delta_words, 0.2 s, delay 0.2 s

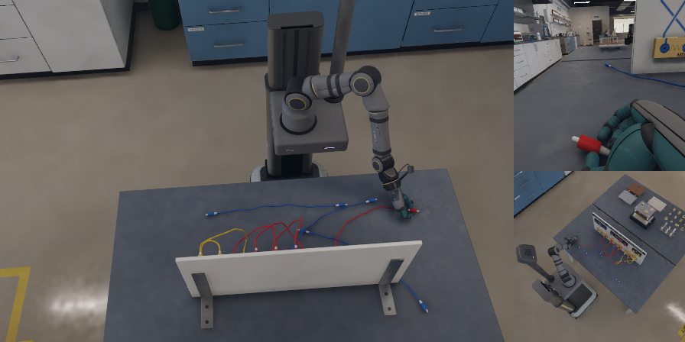R 517 1574 815, 70 68 -22, -31 0 -95, 10, tips 14 23 90, 15 55 92, 5 36 62. Base. Camera 1574, -3 84 54, 100 3 0

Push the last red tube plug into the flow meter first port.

R down 1 close 1t500498500i501492500m500500500 B500500500
